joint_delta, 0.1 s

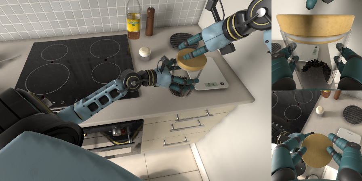R joints 75 3 -55 76 -111 79 -97, 545 131 1166, 22 58 -79, 94 -35 0, 52, tips 19 -34 131, 19 34 131, -19 34 131, -19 -34 131. L joints -2 30 -13 117 -116 27 -124, 541 117 1054, 77 -63 -12, -64 -77 0, 92, tips 19 53 132, 19 -55 132, -19 -55 132, -19 53 132. Torso joints 779. Camera 115 45 1470, 48 35 -80, 59 -81 0

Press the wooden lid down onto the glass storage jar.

R489504492506491492499499t500501500i500500500m500500500r500500500 L499500501502498501502485t500465498i500558491m500558491r500444490
